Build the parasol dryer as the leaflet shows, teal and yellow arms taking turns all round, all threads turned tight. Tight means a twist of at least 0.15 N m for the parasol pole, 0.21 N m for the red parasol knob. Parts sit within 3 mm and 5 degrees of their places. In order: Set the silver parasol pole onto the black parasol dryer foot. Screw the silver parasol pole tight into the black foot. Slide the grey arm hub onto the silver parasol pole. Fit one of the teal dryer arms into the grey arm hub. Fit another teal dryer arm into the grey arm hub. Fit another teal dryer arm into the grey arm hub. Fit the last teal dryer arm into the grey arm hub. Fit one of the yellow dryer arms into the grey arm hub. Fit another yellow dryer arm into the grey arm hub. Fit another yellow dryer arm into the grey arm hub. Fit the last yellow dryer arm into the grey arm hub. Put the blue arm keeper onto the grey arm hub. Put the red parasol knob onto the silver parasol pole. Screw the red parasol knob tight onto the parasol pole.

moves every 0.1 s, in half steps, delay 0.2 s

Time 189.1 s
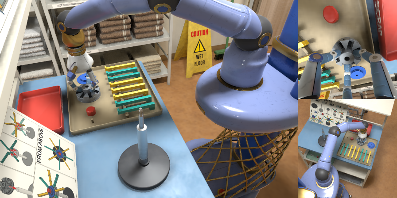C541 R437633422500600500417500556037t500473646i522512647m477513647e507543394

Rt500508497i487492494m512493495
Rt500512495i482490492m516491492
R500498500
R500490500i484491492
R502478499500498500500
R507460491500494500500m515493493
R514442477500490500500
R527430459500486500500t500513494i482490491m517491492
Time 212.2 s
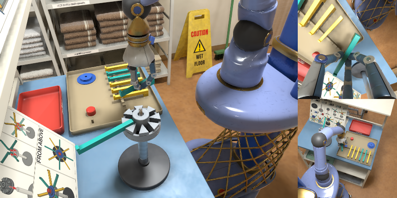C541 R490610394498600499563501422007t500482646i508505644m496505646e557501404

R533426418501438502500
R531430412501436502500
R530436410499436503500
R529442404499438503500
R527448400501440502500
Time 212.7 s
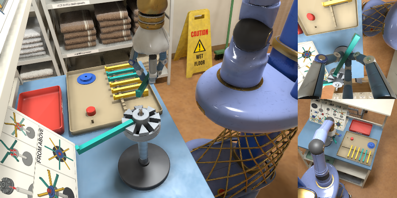C541 R499590374496600498594503467007t500482647i508505644m496505646e568498410

R523458393501442502500
R516468390499444503500
R511484389499448503500
R507500391499454503500
R502518410499464503500e479520438
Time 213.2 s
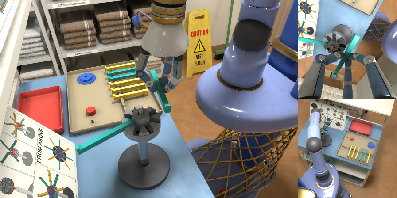C541 R505577347494600497598506521007t500482647i508505644m496505646e567499403

R497530437499474503500
R497532464498484501500t500511495m508490493
R498528485498492501500
R498516497498496501500
R499508498
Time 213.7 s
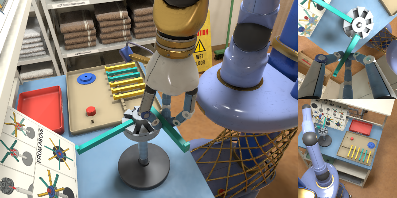C541 R506581326494600496587507549007t500482646i508505644m496505646e561504389

hold
hold
hold
Rm507491494
hold
hold
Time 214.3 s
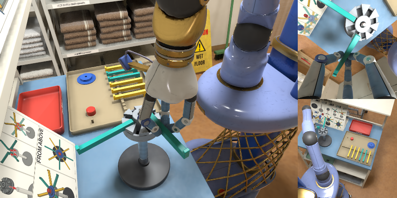C541 R505584325493600495586508551007t500482646i508505644m495505646e561504389

R499504503498502501500
R499512505496502500500
R498520508495502499500
R497526507
R499532503497502499500
R500532500
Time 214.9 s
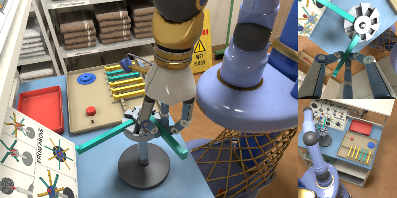C541 R505587326493600493587509549007t500482646i508505644m495505646e561504390

R501530502
R501526502
R500516500
R500508500
hold
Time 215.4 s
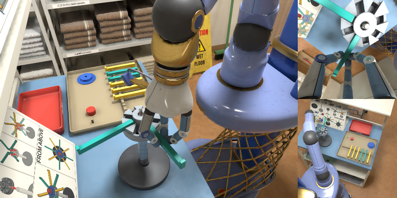C541 R505595326494599492587510549007t500482646i508505644m495505646e560504388

hold
hold
Rt500506498i496498498m503495498
R500500500501498502500t500501500i499500500m501500500
Rt500499500i501500500m499500500
R500498500t500499500i502501500m499501500
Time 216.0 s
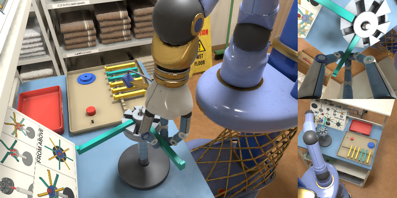C541 R505595326493599492587510549008t500481647i508505644m495505646e559505388

R500498500t500498499m498501499
Rt500498499i503501499m497501499
Rt500494499i507504501m489505500
Rt500496500i508504502m488505501
Rt500500501m492503501
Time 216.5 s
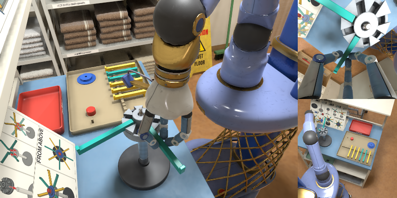C541 R505595326493599492586510549014t500478646i511507644m492507645e560505388

R500490500499500498500t500497500i508504501m491504500
R500476500t500496500i508504501m492503501
R496452509499506498500
R493430523501512497500t500499500
R484434556501520497500m499501500
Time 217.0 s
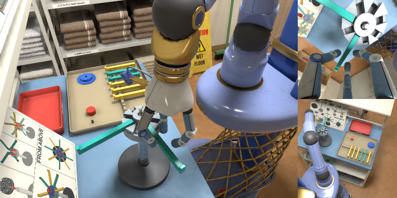C541 R505592326494599492587510549037t500472647i522513646m478513647e560504389

R473458591500530496500
R468488614500538496500
R467508620501542495500
R467522620501546495500
R467530617501550495500
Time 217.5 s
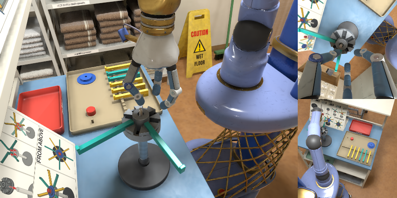C541 R499581347495600492596507526040t500472647i524514647m476514647e563500400

R466538615501552495500
R467542613504552495500
R469546612504554495500
R469548612502556496500
R470550611502556496500e474506492
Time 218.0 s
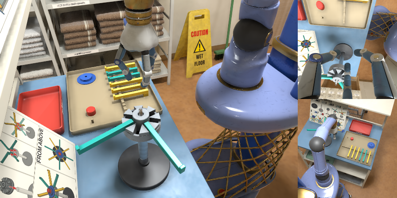C541 R491591378497600495598502479040t500472647i524514647m476514647e564499408

R469552609502554496500
R470552606503552498500
R470556611503554498500
R471556608503552498500
R468558607503548498500
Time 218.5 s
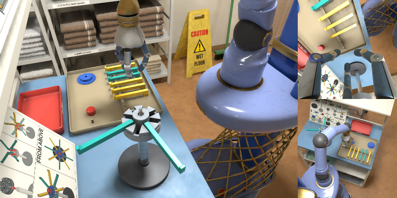C541 R483605407499600497576499435040t500472647i524514647m476514647e555501406

R468560607503546498500
R471562603504542500500
R475560591504536500500e428542508
R479554575503528501500e438540509
R485544549503518501500
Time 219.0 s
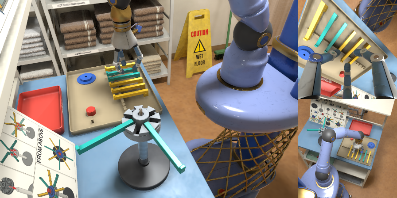C541 R475621435501600499542499409040t500472647i524514647m476514647e536509407

R493534527501510502500
R496522509501504502500
R499512503
hold
hold
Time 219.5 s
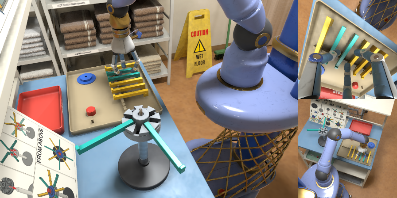C541 R473630445501600500530499405040t500472647i524514647m476514647e525517409

hold
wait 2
R500508500500502500500t500504500i496498500m504498500
R500518500500504500500t500505500i495498500m505497500
R500530500t500505500i495497500
R500534500t500505500i495497500m505497500
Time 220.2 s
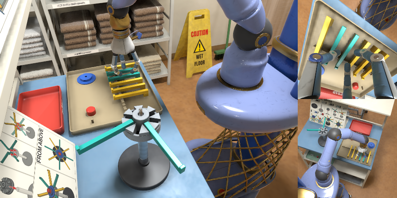C541 R473631445501600500530500405039t500473647i524513647m476514647e524517409

R500528500t500505500i495497500m505497500
R500514500t500505500i495497500m505497500
R500504500t500505500i495497500m505497500
Rt500505500i495497500m505497500
Rt500499500i495497500m505497500
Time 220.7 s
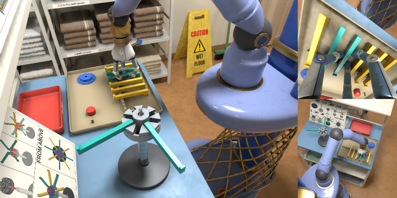C541 R472638445501600500529500404022t500481647i516509647m484510647e521520410

Rt500499499i500500499m506496499
Rm506495499
Rt500501500m506495499
Rt500501500i501500500m506495499
Rt500502499i499499499m504497497
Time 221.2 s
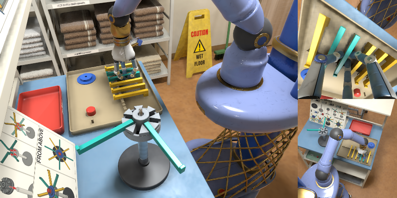C541 R472638445501600500529500404015t500481647i513508647m490507648e521520410

Rt500506497i494496497m507494495
Rt500510496i489494495m511492492
Rt500510495i489494494m511491492
Rt500510496i492495496
hold
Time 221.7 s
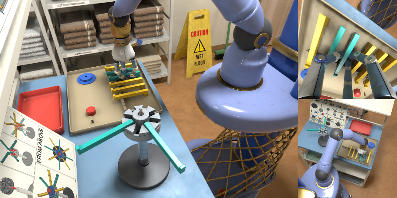C541 R472638445501600500529500404008t500482646i509505644m496506646e521520410

hold
R500490500
R502478499
R501458490500506500500
R502442476502514499500
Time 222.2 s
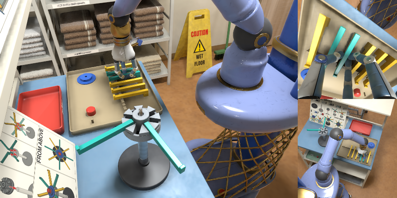C541 R472637445501600500529500404007t500482646i508505644m496505646e521520410

R504430451502522499500
R506426429501532497500e553470452
R508426412502540496500e554474447
R508430404502544496500e555478451
R507434403503548498500
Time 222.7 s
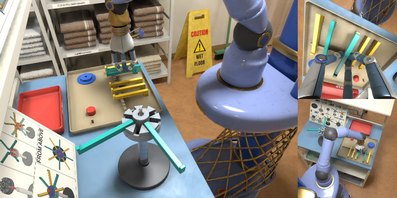C541 R473622435501600500513500401007t500482646i508505644m496505646e531513403

R508436400503550498500
R508438395502552496500t500510495m508491494
R508438395502554496500
R509440397503554498500e533500462
R508440395503552498500e529506459
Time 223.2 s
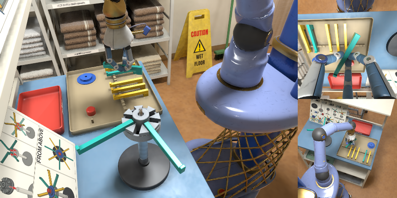C541 R476604410503600503470503405007t500482646i508505644m496505646e546508393

R508440393503550498500e522510459
R508442393503548498500
R509448394503546498500
R508454395503542498500
R508470407503532498500
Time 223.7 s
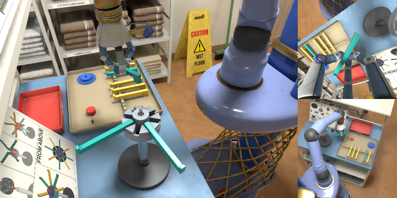C541 R478588382505600504430507428007t500482646i508505644m496505646e554509383

R507488426502522499500
R504504451500514500500
R500516477e499512479
R499514491
R501508497
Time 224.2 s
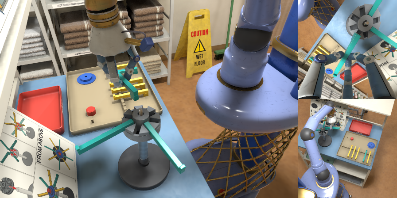C541 R480582361507600506414509450007t500482646i508505644m496505646e555513374

hold
hold
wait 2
Ri493495495m507491494
hold
hold
